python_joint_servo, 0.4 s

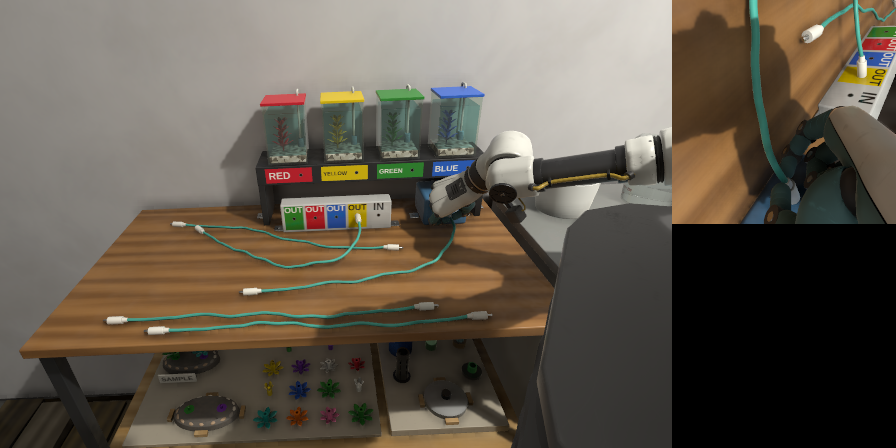R joints -19 47 90 25 -34 -35, 366 -567 29, 17 -64 -75, 82 51 -25, 0, tips 19 36 107, 21 54 106, 6 45 63, -10 43 56, -22 42 51. Torso joints 434. Base. Camera 159 251 466, 46 -75 -48, -86 -51 -4
arm.servo_j([-0.324, 0.827, 1.578, 0.436, -0.587, -0.613])
arm.gripper.move(0.000)
arm.move_thumb(0.019, 0.036, 0.107)
arm.move_index(0.021, 0.054, 0.106)
arm.move_middle(0.006, 0.045, 0.063)
arm.move_ring(-0.010, 0.043, 0.056)
arm.move_little(-0.022, 0.042, 0.051)
torso.move(0.434)
base.move(0.000, 0.000, 0.000)

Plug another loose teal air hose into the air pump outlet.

arm.servo_j([-0.322, 0.758, 1.689, 0.163, -0.750, -0.321])
arm.gripper.move(0.015)
arm.move_thumb(0.017, 0.027, 0.107)
arm.move_index(0.017, 0.067, 0.108)
arm.move_middle(0.006, 0.043, 0.074)
arm.move_ring(-0.010, 0.040, 0.065)
arm.move_little(-0.021, 0.039, 0.059)
